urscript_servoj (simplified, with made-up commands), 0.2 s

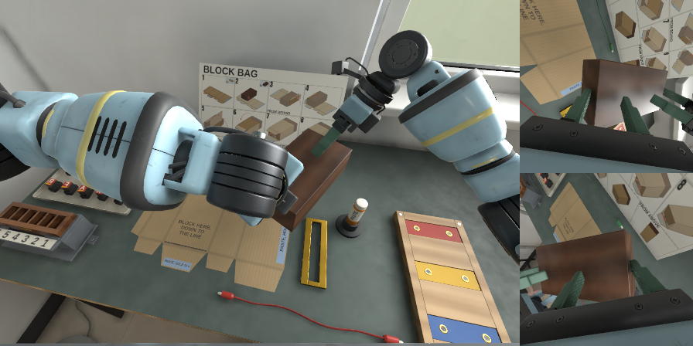R joints 86 27 -41 82 82 -102 -9, 566 -144 215, -6 47 -88, 79 -52 -33, 80. L joints 116 16 -93 122 56 -84 154, 439 -31 213, 53 -21 -82, 56 -64 52, 53. Torso joints 435. Base. Head 0 49. Camera 176 0 563, 66 0 -75, 0 -100 0
right: servoj([1.5029, 0.4727, -0.7232, 1.4303, 1.4351, -1.7781, -0.1491])
right: rq_move(69)
left: servoj([2.0210, 0.2800, -1.6269, 2.1264, 0.9771, -1.4646, 2.6924])
left: rq_move(133)
set_torso([0.435])
set_base([0.000, 0.000, 0.0000])
set_head([-0.0008, 0.8505])

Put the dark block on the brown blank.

right: servoj([1.4967, 0.4649, -0.7198, 1.4331, 1.4600, -1.7839, -0.1501])
right: rq_move(74)
left: servoj([2.0180, 0.2837, -1.6281, 2.1261, 0.9414, -1.4492, 2.6974])
left: rq_move(138)
set_base([0.001, 0.007, 0.0048])
